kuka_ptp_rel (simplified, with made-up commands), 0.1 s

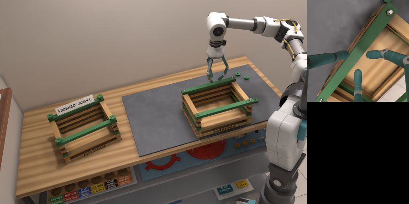R joints 98 56 -79 101 -86 103 72, 504 -242 194, 1 -1 -100, -90 45 -1, 37, tips 0 -25 200, 21 13 199, -21 13 199. Torso joints 312. Base. Camera -151 800 1144, 55 -50 -66, -74 -67 -11

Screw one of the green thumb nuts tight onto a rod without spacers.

PTP_REL {A1 -0.20, A2 2.61, A3 0.64, A4 0.95, A5 0.32, A6 0.20, A7 -5.54}
GRIP(37.1)
